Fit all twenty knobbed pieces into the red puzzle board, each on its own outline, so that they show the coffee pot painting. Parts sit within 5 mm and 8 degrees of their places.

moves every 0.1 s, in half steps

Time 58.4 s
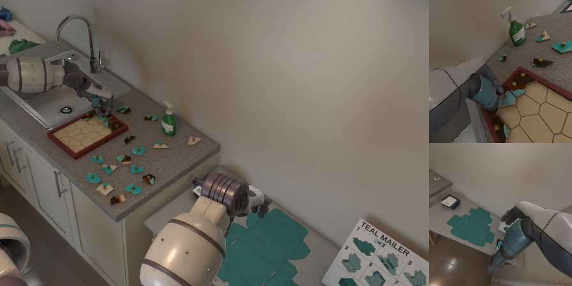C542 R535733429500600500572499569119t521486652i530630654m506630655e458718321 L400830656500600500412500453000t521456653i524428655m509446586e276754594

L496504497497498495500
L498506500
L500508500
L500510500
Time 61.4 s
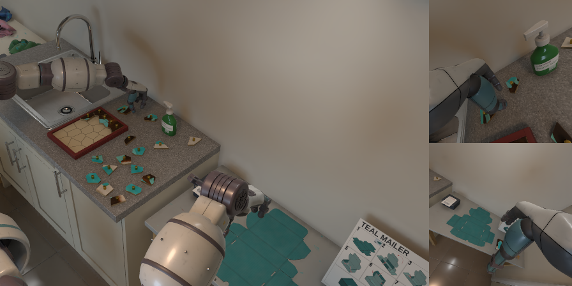C542 R535733429501600500572499569119t521486652i530630654m506630655e458718321 L441826666500600499436499423014t521467653i523418655m508446593e319752596

L588520520504478501500
L568530516502482500500
L539532510502488500500
L517528506502494500500
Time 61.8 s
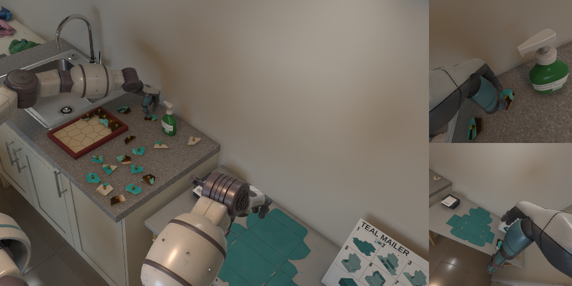C542 R536734429500600500572500569119t521486652i530630654m506630655e458718321 L453831668500600499445499417014t521467653i523418655m508446593e339756591

L503518505
L502510500
L500506500e502494498
Le502492500
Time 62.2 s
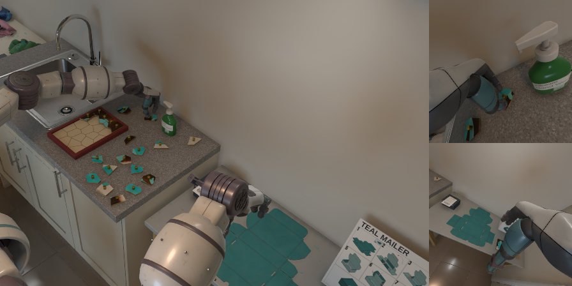C542 R535733429501600500572499569119t521486652i530630654m506630655e458718321 L454833669500600500445500417014t521467653i523418655m508446593e341757590

hold
hold
hold
hold
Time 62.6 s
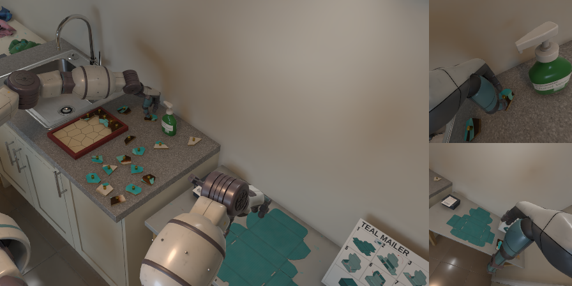C542 R535733429500600500572499569119t521486652i530630654m506630655e458718321 L454833669500600500445500417014t521467653i523418655m508446593e341757591

hold
hold
L500506500t501498500i500501500
L498512502t500495500i500504500
L498518502
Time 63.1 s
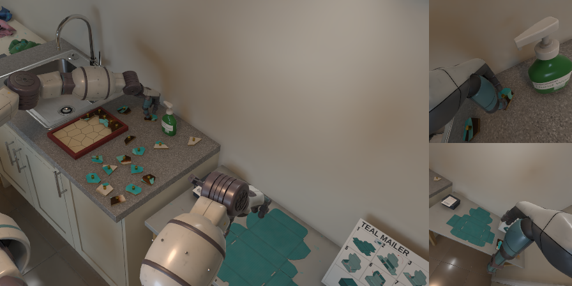C542 R535733429500600500572499569119t521486652i530630654m506630655e458718321 L454835669500600500445500417010t521464653i523420655m508446593e341757590

L498518502t500496500i500505500
L498514500t500496500i500505500
L500510500t500496500i500505500
Lt500496500i501505500
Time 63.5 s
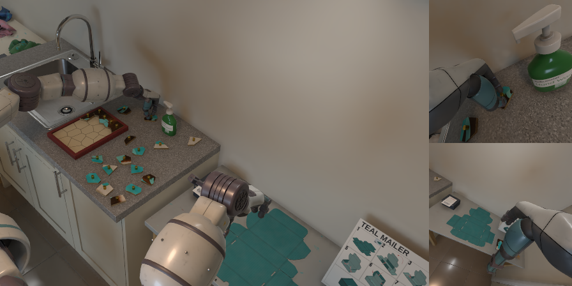C542 R535733429500600500572499569119t521486652i530630654m506630655e458718321 L453837669500600500445500417003t521459653i524426655m508445593e341759590

Lt500496500i501505500
Lt500496500i501505500
Lt499500500i500501500
Lt500497499i500504499m500500498
Lm501500496
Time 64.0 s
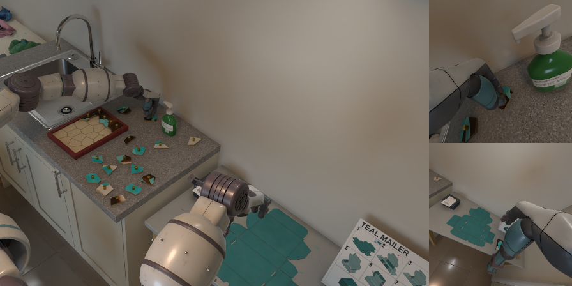C542 R535733429500600500572499569119t521486652i530630654m506630655e458718321 L454837669500600500445500417000t521457653i524428655m508445592e341759590

L500494500t501495499i501506499
L498484500m500500496
L494464499500504500500m500500497
L487448495500512500500m500500497
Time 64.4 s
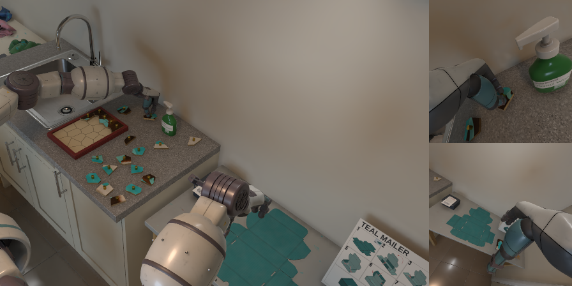C542 R536734429500600500572499569119t521486652i530630654m506630655e458718321 L453832669500600500443500418000t521457653i524429656m509445587e340757591

L468446489500532500500
L446456485500552500500e410486520
L430474484500564500500e406504521
L428490483498568500500e412520512
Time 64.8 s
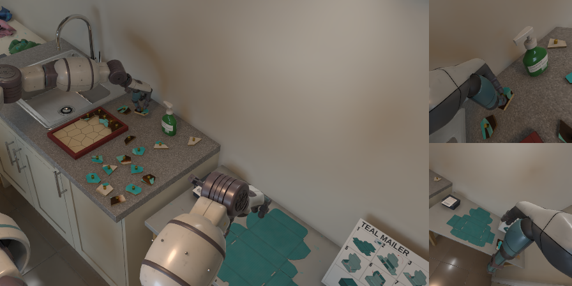C542 R535733429500600501572499569119t521486652i530630654m506630655e458718321 L441824666499600501417500444000t521457653i524429656m509445586e324754595

L430504482496568499500e429532508
L432500482496568499500
L433500480498568500500
L431500480498568500500
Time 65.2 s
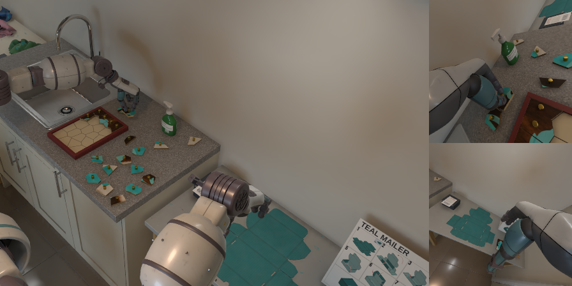C542 R536733429500600500572499569119t521486652i530630654m506630655e458718321 L427825662500600501401500490000t521457653i524429656m509445586e310761596

L431502480498568502500
L430502482496568501500e498514498
L430502482496568501500e505506497
L432500482498568502500e513504499
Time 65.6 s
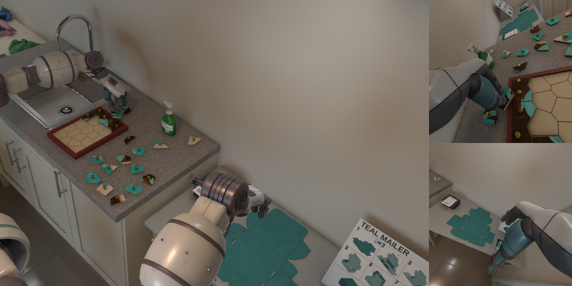C542 R535733429500600500572499569119t521486652i530630654m506630655e458718321 L413824658500600501407500538000t521457653i524429656m509445586e307764596

L433502478498568502500e518504500
L431504478497568504500e523502499
L431502480497568504500e523498499
L433502480497566504500e521496498
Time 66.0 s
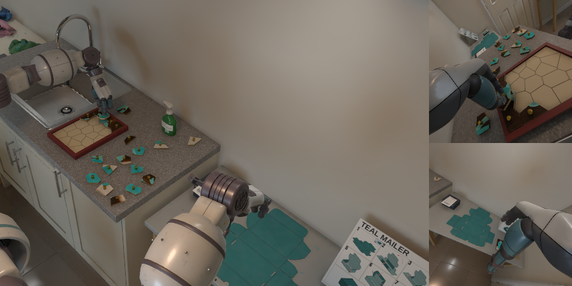C542 R535733429500600500572499569119t521486652i530630654m506630655e458718321 L398825654501600501436500577000t521457653i524429656m509445586e309765596

L442508482497558504500
L454512484499548504500
L469522490499532504500
L483522494500518502500
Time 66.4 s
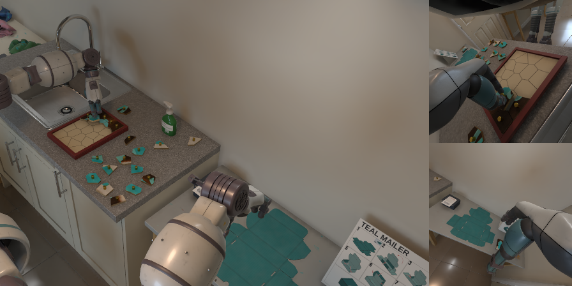C542 R535733429500600500572499569119t521486652i530630654m506630655e458718321 L390827651500600501461499592000t521457653i524429656m509445586e310765596

L493518496498508502500
L498510498
L500504500
hold
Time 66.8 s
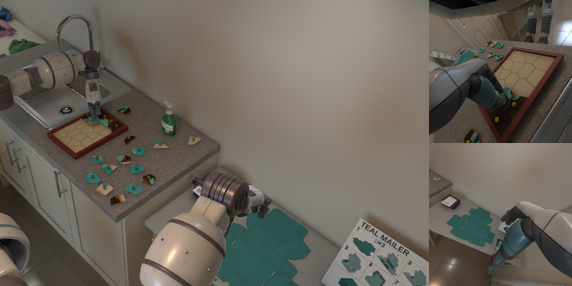C542 R535733429500600500572499569119t521486652i530630654m506630655e458718321 L389829651500600500463500593000t521457653i524429656m509445586e311766596

hold
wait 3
L500500500496498499500
L500500500492496498500
L502500500492496498500
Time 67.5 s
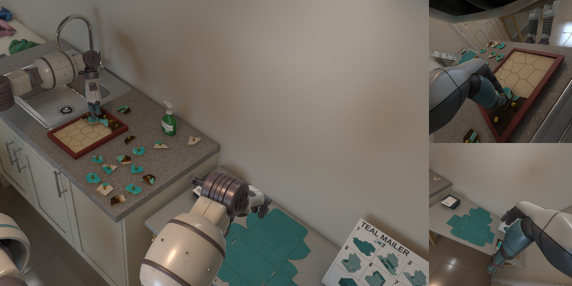C542 R535733429500600500572499569119t521486652i530630654m506630655e458718321 L389829651500600497462502592000t521457653i524429656m509445586e312767596

L502502500494496499500
L500504498
L498506500
L498508500
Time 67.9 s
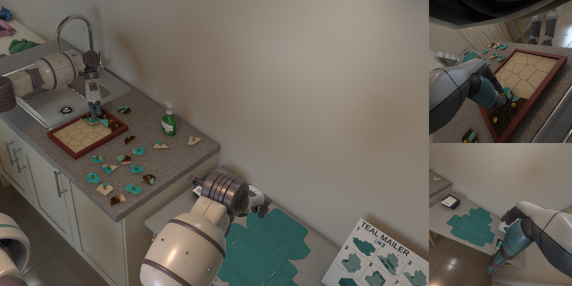C542 R535733429500600500572499569119t521486652i530630654m506630655e458718321 L389830651501600495460505592000t521457653i524429656m509445586e314768595

L500510502
L501508504
L501506506
hold
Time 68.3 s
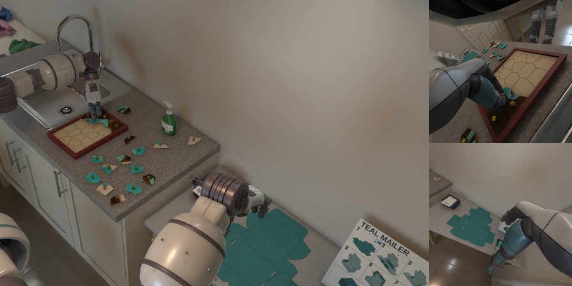C542 R535733429500600500572499569119t521486652i530630654m506630655e458718321 L389832652501600495460505592000t521457653i524429656m509445586e315768595

L500504502
hold
L500502500
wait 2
L500502500t501498499i500502499
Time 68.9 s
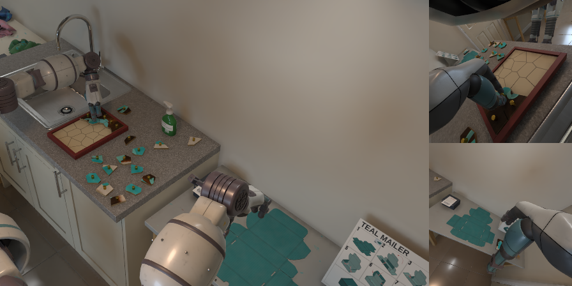C542 R535733429500600500572499569119t521486652i530630654m506630655e458718321 L389832652501600495460505592000t521457653i524429656m509445586e316769595

Lt499500500i500500501
Lt500501500i500499500
Li500499499
Lt500501500i500498499
